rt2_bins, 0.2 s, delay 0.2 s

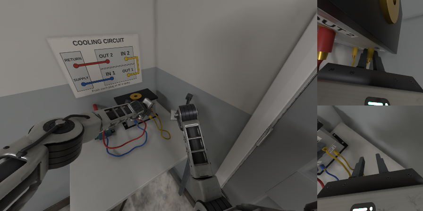R 533 -250 132, 65 -24 -72, -36 -93 -1, 33. L 681 -113 113, 70 -42 -58, 20 -66 72, 17. Base. Head -15 36. Camera 121 -22 543, 78 -21 -58, -26 -97 0

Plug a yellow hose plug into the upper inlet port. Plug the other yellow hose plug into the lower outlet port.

0 128 128 128 128 128 128 177 121 126 128 129 129 127 255 128 128 128 128 128
